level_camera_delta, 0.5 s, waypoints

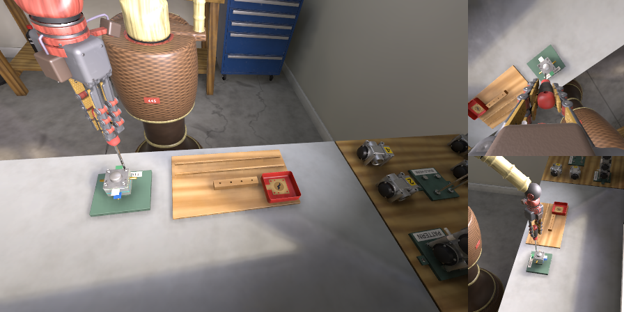R -228 345 336, -1 100 0, -92 -1 40, 31. Camera 601, 10 77 63, 99 -13 0

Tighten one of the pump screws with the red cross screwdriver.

R503500501501360500491
